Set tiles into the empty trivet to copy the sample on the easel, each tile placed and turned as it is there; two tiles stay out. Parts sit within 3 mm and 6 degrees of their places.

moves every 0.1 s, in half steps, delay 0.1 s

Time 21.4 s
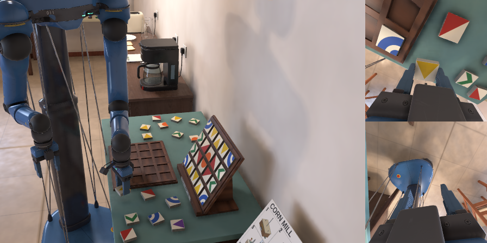C528 R367733560500600500425500434066e318686622 L441748564500600499553499415049e429696640

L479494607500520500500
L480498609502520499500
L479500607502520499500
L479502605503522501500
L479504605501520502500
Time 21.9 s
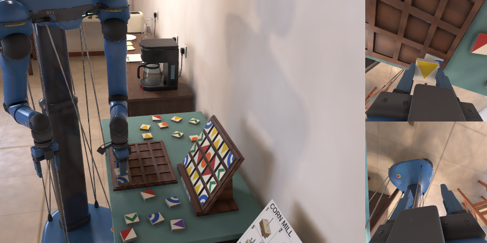C528 R367732560500600500425500434066e318686622 L436748591500600500536500407049e425697669

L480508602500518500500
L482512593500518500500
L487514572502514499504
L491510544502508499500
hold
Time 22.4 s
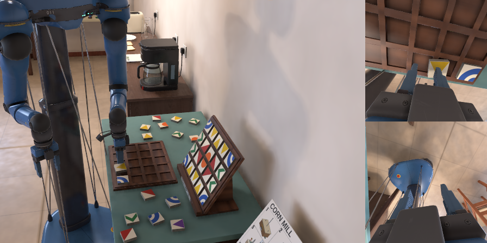C528 R367732560500600500425500434066e318686622 L432751612500600500523500403044e422691692

hold
L519492505500504500522
L543486516500506500500
L565486524500508500500
L583492530500512500500
